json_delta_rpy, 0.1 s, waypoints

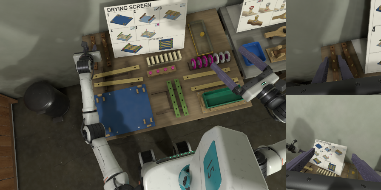R 445 -251 1227, 92 33 -22, 31 -95 -10, 128. L 805 284 895, 73 -8 -68, -11 -99 0, 31. Base. Camera 213 131 1921, 24 -6 -97, -25 -97 -1

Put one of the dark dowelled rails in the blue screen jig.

{"right": {"position": {"x": -0.1, "y": 0.5, "z": -0.1}, "rotation": {"roll": 0.0, "pitch": 0.0, "yaw": 0.1}}, "left": {"position": {"x": 2.2, "y": 0.4, "z": -23.0}, "rotation": {"roll": 0.0, "pitch": 0.0, "yaw": 0.5}}, "base": {"forward": 0.2, "left": 0.1, "turn_left": 0.0}}
